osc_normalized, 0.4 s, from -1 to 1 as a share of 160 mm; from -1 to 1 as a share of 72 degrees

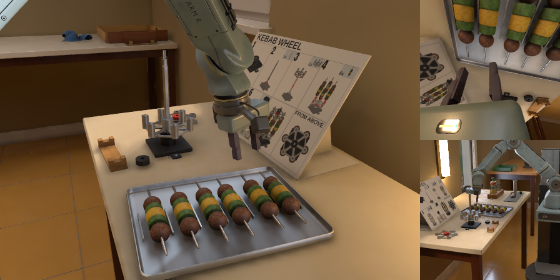R 226 -534 94, -9 -15 -98, -25 96 -12, 42. Base. Camera -280 -243 390, 83 -37 -42, -41 -91 1

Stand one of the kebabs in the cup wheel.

[-0.338, -0.221, -0.106, 0.086, -0.077, -0.235, -0.16, 0.000, 0.000, 0.000]
